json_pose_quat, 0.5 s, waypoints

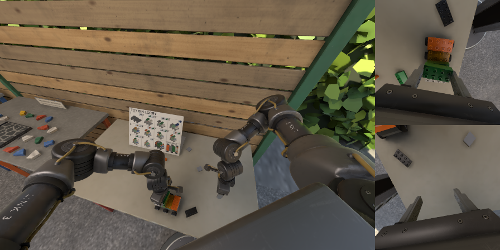R 294 -260 150, 1 0 -100, 82 -57 0, 78. L 359 15 112, 0 0 -100, -75 66 0, 62. Base. Camera 128 -28 816, 68 -24 -70, -33 -94 0
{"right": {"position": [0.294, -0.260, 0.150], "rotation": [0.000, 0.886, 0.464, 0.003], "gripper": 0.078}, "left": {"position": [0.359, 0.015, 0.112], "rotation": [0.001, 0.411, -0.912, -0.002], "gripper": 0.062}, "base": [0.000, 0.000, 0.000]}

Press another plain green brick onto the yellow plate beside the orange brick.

{"right": {"position": [0.294, -0.259, 0.150]}, "left": {"position": [0.340, -0.008, 0.105], "rotation": [0.000, 0.464, -0.886, -0.002], "gripper": 0.052}}
